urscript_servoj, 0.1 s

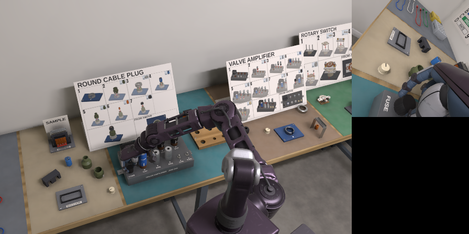R joints 98 27 -122 86 99 -26 0, 560 -21 70, 1 -1 -100, 57 82 -1, 3, tips 0 27 105, 25 49 105, 5 38 57, -8 35 51, -18 34 46. Torso joints 681. Base. Camera -204 381 1162, 56 -45 -69, -60 -80 4
servoj([1.7098, 0.4701, -2.1237, 1.5088, 1.7257, -0.4566, 0.0039])
rq_move(245)
set_thumb([0.000, 0.027, 0.105])
set_index([0.025, 0.049, 0.105])
set_middle([0.005, 0.038, 0.057])
set_ring([-0.008, 0.035, 0.051])
set_little([-0.018, 0.034, 0.046])
set_torso([0.681])
set_base([0.000, 0.000, 0.0000])

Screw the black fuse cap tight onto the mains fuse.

servoj([1.7091, 0.4692, -2.1229, 1.5072, 1.7266, -0.4568, 0.0028])
rq_move(255)
set_thumb([0.011, 0.035, 0.104])
set_index([0.020, 0.039, 0.102])
